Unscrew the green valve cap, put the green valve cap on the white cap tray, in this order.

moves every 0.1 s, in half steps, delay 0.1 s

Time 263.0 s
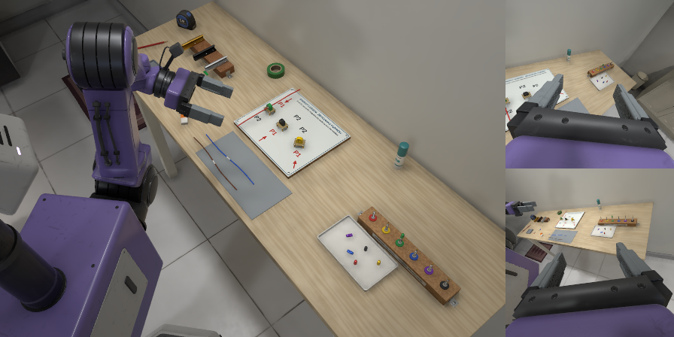C553 R497667279532545584589517457094e418653177 L474676424591537480484487402094e440598376

hold
L513504499504504501500e516504501
L534512499509508504500e544510503
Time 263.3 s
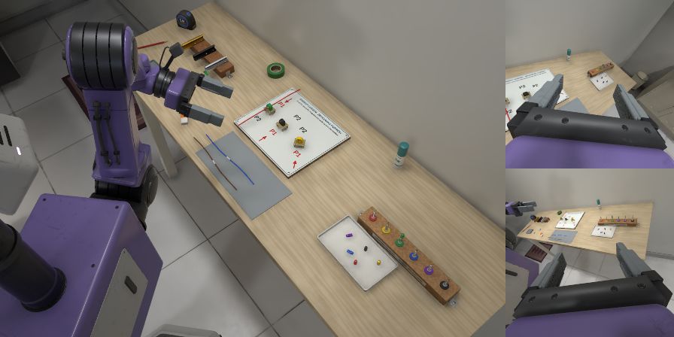C553 R497667279532545584589517457094e418653177 L475676424591537480484487402094e441598376

L563522496517516507500e576518498
L588530491523522508500e586524490
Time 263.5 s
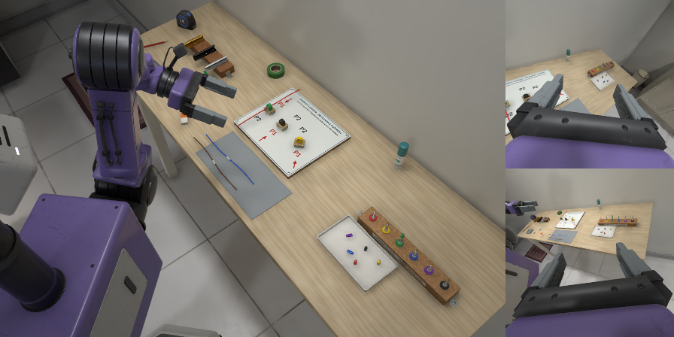C553 R497667279532545584589517457094e418653177 L477677424590539479481490402094e443598376

L606536482528528509500e585528477
L617540473532532510500e578532466
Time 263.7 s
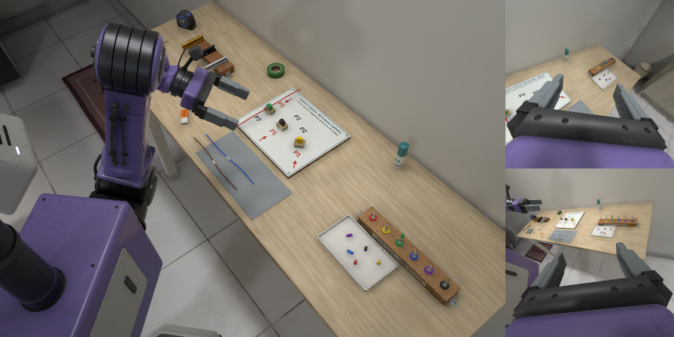C553 R497667280532545584589517457094e418653177 L487680423586544475473498404094e454601375

L620540465534532511500e576534452
L623542457535534512500e572536442
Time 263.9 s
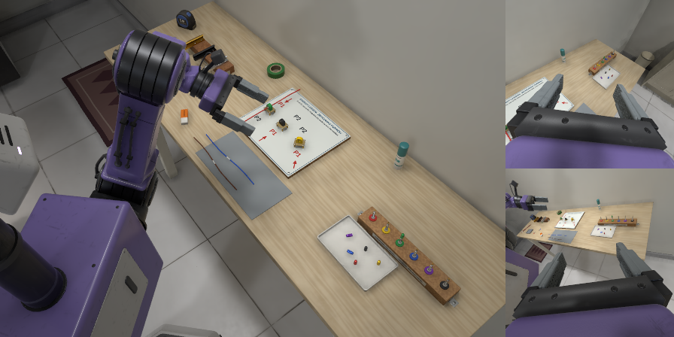C553 R497667280532545584589517457094e418653177 L495683421583548472466504406094e457603373

L621542449535534512500e566540434
L620542443535534512500e561544427
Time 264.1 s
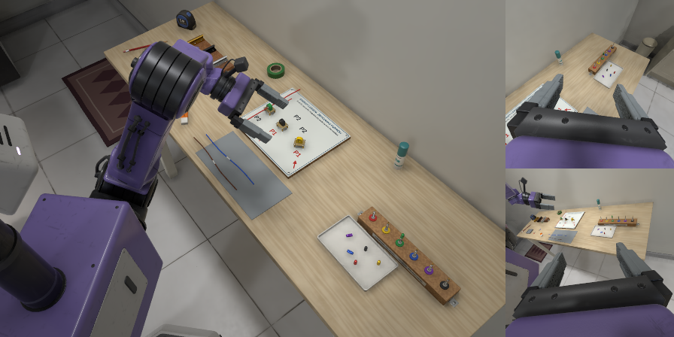C553 R497667279532545584589517457094e418653177 L508687417577555468454514412094e466607366

L616540438535534512500e554548423
L612540438535534512500e550552422
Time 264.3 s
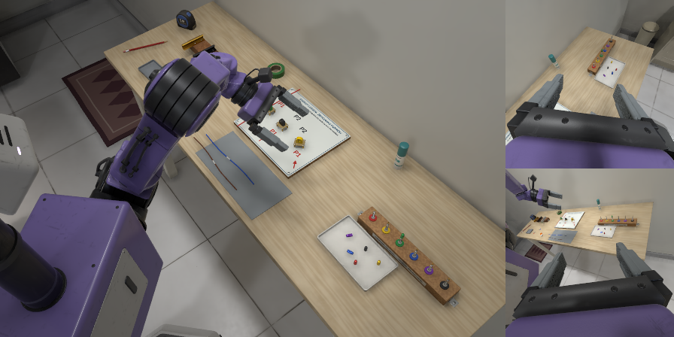C553 R497667280532545584589517457094e418653177 L518691412572561467445521419094e471611360

L606540436533534512500e545556426
L601540435533534512500e536554432
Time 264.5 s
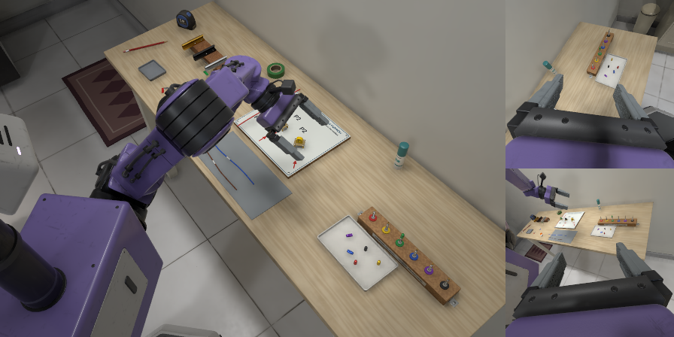C553 R497667279532545584589517457094e418653177 L524693408567566466439525425094e473614357

L595540434533534512500e518538447
L589540435533534512500e506520466
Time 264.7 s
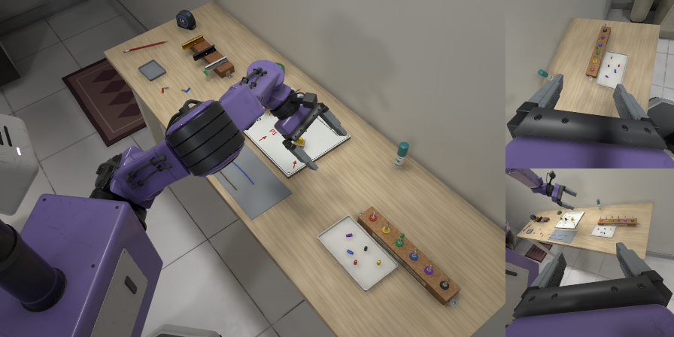C553 R497667279532545584589517457094e418653177 L533697403561571466430529434094e476618351

L584538436533534512500e502510479
L580538438533536512500e506510487
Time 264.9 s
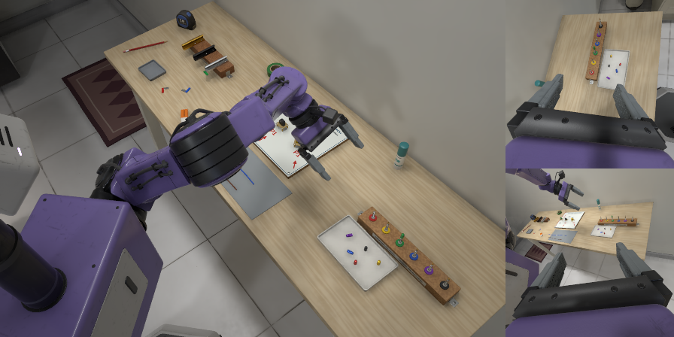C553 R497667279532545584589517457094e418654177 L540700397555577467423532444094e477621348

L575538442534536513500e510512492
L571538444532536514500e512516496
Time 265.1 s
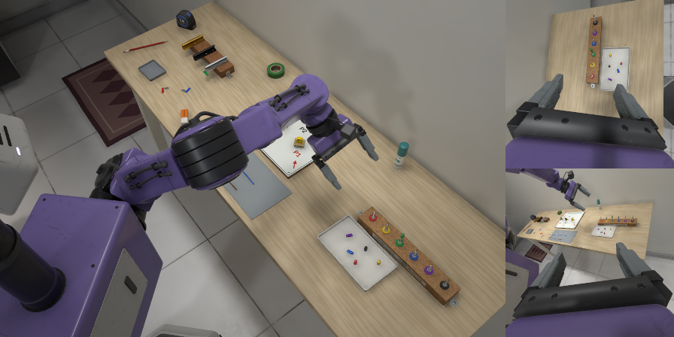C553 R497667279532545584589517457094e418653177 L547704392549582469417533456094e478621347

L564538447532536514500e516518501
L561538449529538514500e520520506
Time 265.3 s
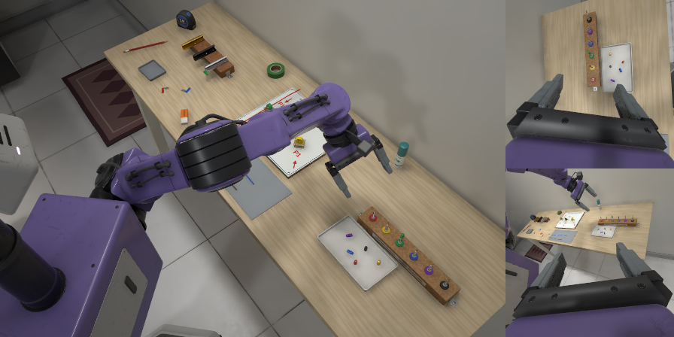C553 R497667279532545584589517457094e418653177 L554708386540587473410532471094e479624346

L556538453529538514500e522522510
L552540455529538514500e525526512
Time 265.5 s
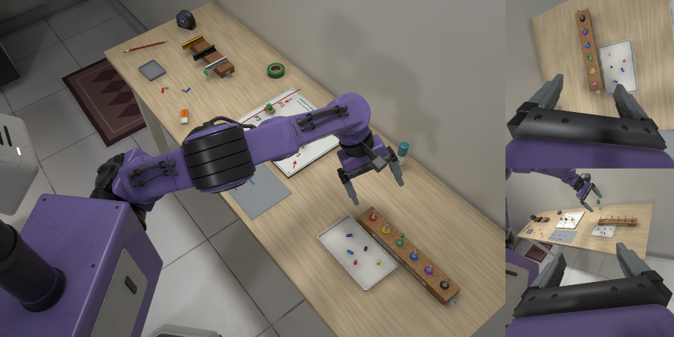C553 R497667279532545584589517457094e418653177 L558710383535590475407531481094e480624347

L547540459528538516500e529536507
L544540462528538516460
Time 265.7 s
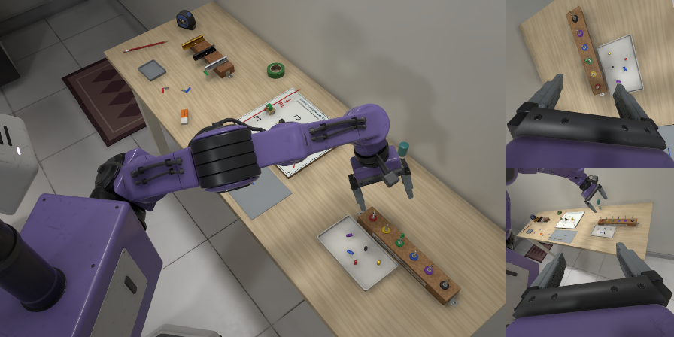C553 R497667279532545584589517457094e418653177 L563715378526594481404526498094e484628348

L538542465525538517460
L534544467524538518460
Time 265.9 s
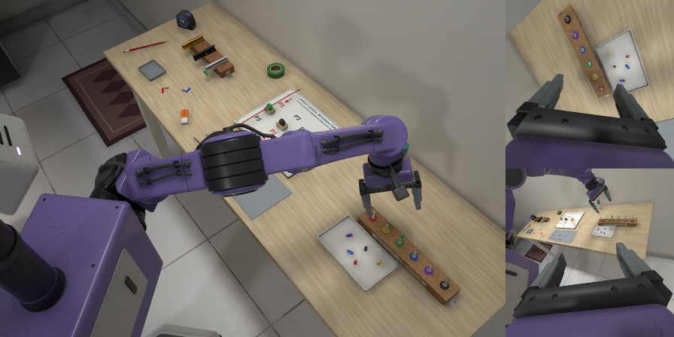C553 R497667279532545584589517457094e418653177 L566718375519597485403521510065e487633348

L529544471522540517470
L524542478520542516500
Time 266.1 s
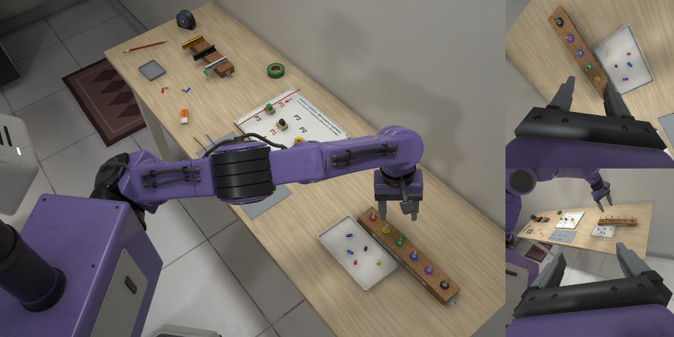C553 R497667279532545584589517457094e418653177 L568721373514598489403516520040e488635348

L518540483519542515500
L513534487516544513500
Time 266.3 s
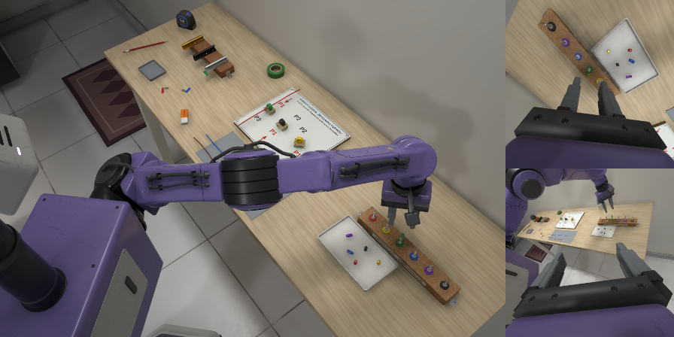C553 R497667279532545584589517457094e418653177 L571725371507600494407508535035e492643348

L508528491512546511500
L507520493509548508500
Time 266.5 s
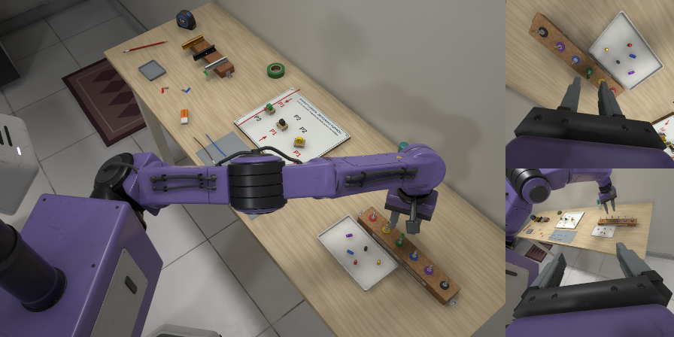C553 R497667279532545584589517457094e418653177 L572728370504600497410505544035e493645349

L505512496506562506500
L503506499503582502500e504510505
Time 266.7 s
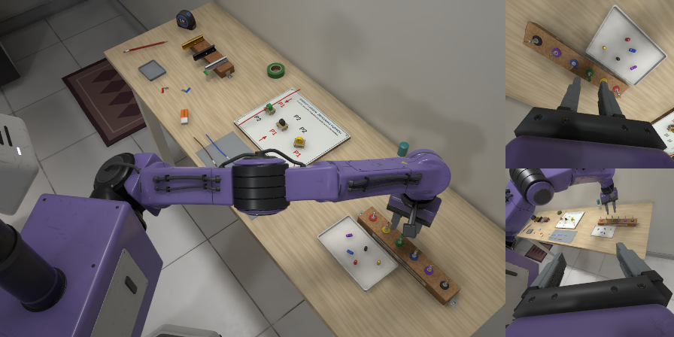C553 R497667279532545584589517457094e418653177 L572729370500600500421500561035e495648350

L500502500502606501500
L500500500500624500500
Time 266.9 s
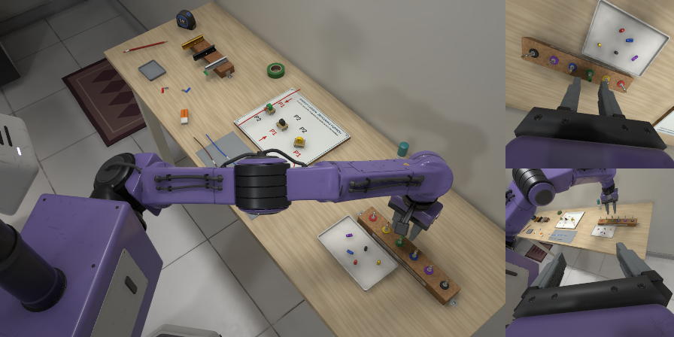C553 R497667279532545584589517457094e418654177 L572730370500600500441500581035e495649351

L500498500500636500500
L500498500500640500500e500492507
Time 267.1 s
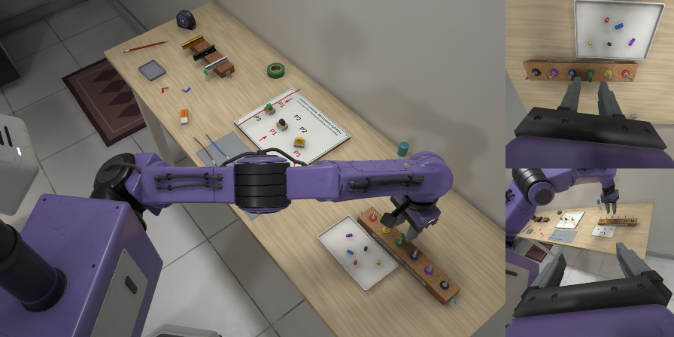C553 R497667279532545584589517457094e418654177 L572730370500600500466500594035e495648351

L500500500500642500500
L500500500500642500500
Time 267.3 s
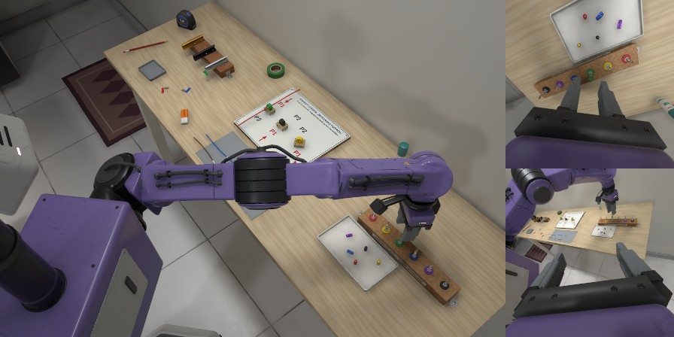C553 R497667279532545584589517457094e418653177 L572730370500600500516500599035e495647352

L500500500500644500500e498492511
L500500500500644500500
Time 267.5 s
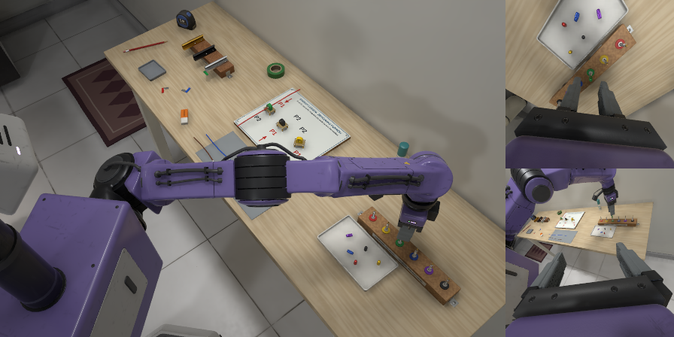C553 R497667279532545584589517457094e418653177 L572730370500600500555500584035e495647353

L498500499500632500500
L499498502500614500500
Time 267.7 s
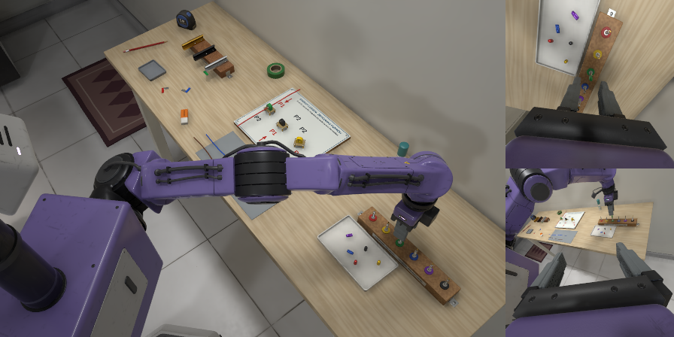C553 R497667279532545584589517457094e418654177 L572730370500600500583500555035e495646354

L500500500500580500500
L500500500500546500500
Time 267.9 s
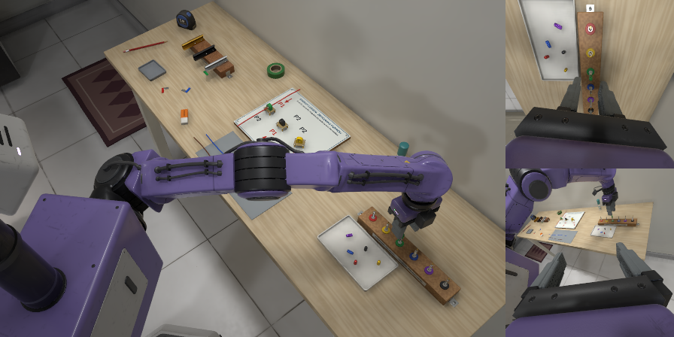C553 R497667279532545584589517457094e418654177 L572730370500600500595500530035e495645356

hold
hold
